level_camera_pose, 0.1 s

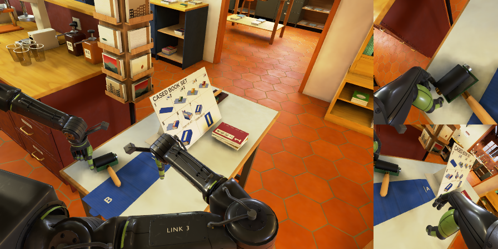R -39 637 571, 0 100 0, 2 0 100, 50, tips 15 14 124, 24 79 126, 6 80 126, -10 40 66, -22 40 59. L -344 757 681, 21 93 -29, 46 -36 -81, 18, tips 15 -23 124, 15 -69 125, 6 -44 74, -10 -40 66, -21 -39 60. Base. Camera 778, 4 61 79, 100 -7 0
R490659393500600500502500600050t500500500i500500500m500500500r500500500l500500500 L414689420521593471546464419018t500500500i500500500m500500500r500500500l500500500 B500500500

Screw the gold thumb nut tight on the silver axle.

L414690420521593470545463419021i499494501m500500501l499500500
